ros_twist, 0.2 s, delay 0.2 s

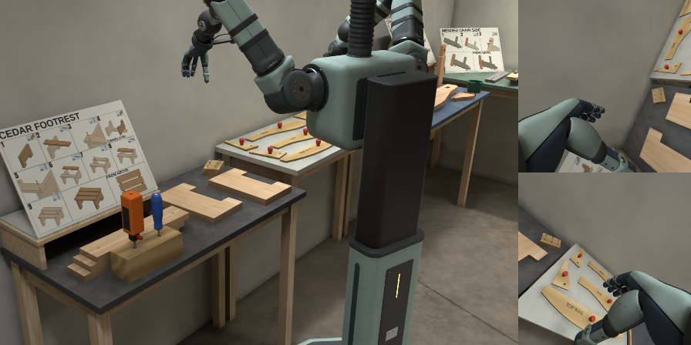R 493 -230 312, 0 0 -100, 100 3 0, 79, tips 13 -6 104, 18 84 105, 3 85 105, -10 85 102. L 517 221 429, 0 0 -100, -100 0 0, 81, tips 13 10 103, 18 -89 104, 3 -89 105, -11 -90 102. Base. Camera -1019 1074 832, 75 -53 -38, -57 -82 2

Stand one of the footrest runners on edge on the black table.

right_twist: {linear: {x: -0.052, y: 0.165, z: -0.161}, angular: {x: 0.03, y: -0.01, z: 0.19}}
right_gripper: {position: 0.076}
right_thumb: {thumb_x: 0.000, thumb_y: -0.034, thumb_z: -0.004}
right_index: {index_x: 0.000, index_y: 0.009, index_z: -0.005}
right_middle: {middle_x: 0.000, middle_y: -0.007, middle_z: 0.000}
right_ring: {ring_x: 0.000, ring_y: -0.006, ring_z: 0.000}
left_twist: {linear: {x: -0.001, y: 0.002, z: 0.000}, angular: {x: 0.00, y: 0.00, z: 0.00}}
left_gripper: {position: 0.081}
left_thumb: {thumb_x: 0.000, thumb_y: 0.000, thumb_z: 0.000}
left_index: {index_x: 0.000, index_y: 0.000, index_z: 0.000}
left_middle: {middle_x: 0.000, middle_y: 0.000, middle_z: 0.000}
left_ring: {ring_x: 0.000, ring_y: 0.000, ring_z: 0.000}
cmd_vel: {linear: {x: 0.000, y: 0.000}, angular: {z: 0.00}}
